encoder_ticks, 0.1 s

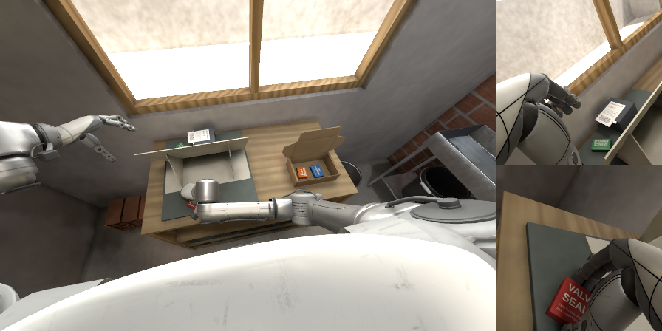R joints 26 6 -74 95 6 -62 34, 419 180 809, 0 0 -100, 60 80 0, 50, tips 13 17 134, 25 82 135, 6 83 135, -11 82 132. L joints 55 99 -84 129 33 -9 63, 542 331 1114, 14 -27 -95, -86 44 -25, 100, tips 9 7 134, 25 -109 136, 6 -109 135, -11 -110 132. Torso joints 853. Base. Head -11 58. Camera 122 -10 1537, 52 -10 -85, -19 -98 0
2341,2116,1204,3127,2117,1341,2431,50,13,17,134,25,82,135,6,83,135,-11,82,132,2676,3179,1090,3521,2429,1948,2768,100,9,7,134,25,-109,136,6,-109,135,-11,-110,132,853,0,0,2048,1924,2708

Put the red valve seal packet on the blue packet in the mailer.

2352,2119,1207,3159,2127,1310,2436,35,13,31,132,24,75,134,6,78,134,-11,80,131,2674,3178,1092,3521,2426,1948,2770,100,9,7,134,25,-109,136,6,-110,135,-11,-110,132,853,0,0,2048,1924,2708
